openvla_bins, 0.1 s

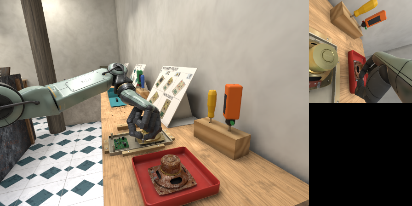R -38 117 513, -8 97 -25, 90 -4 -42, 0, tips 22 45 129, 26 66 131, 8 54 75, -13 52 67. Base. Camera 310, -4 -97 -26

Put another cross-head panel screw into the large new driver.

126 129 143 125 128 128 0 128 128 128 128 128 128 128 128 128 128 128 128 128 128 128
